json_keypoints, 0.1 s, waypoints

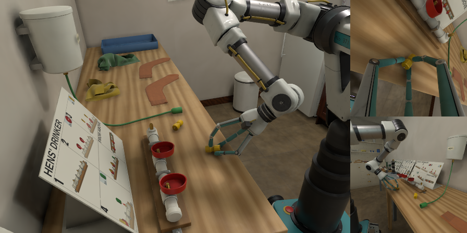R 430 -33 22, 67 -19 -72, 11 -93 34, 25, tips 0 -19 198, 16 9 198, -17 11 199. Base. Camera 573 650 587, -1 -85 -53, -100 5 -6
{"arm": {"points": [349.3, -10.3, 108.1, 427.1, -11.8, 14.0, 431.9, -54.3, 29.7], "thumb": [0.0, -18.8, 198.5], "index": [16.3, 9.2, 198.5], "middle": [-16.8, 10.6, 198.7]}, "base": [0.0, 0.0, 0.000]}

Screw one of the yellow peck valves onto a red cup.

{"arm": {"points": [349.5, -9.9, 131.3, 426.9, -19.9, 39.0, 429.7, -46.4, 48.6], "thumb": [0.0, -9.8, 195.4], "index": [5.7, 3.7, 195.1], "middle": [-4.9, 2.6, 193.7]}, "base": [0.0, -0.8, 0.000]}
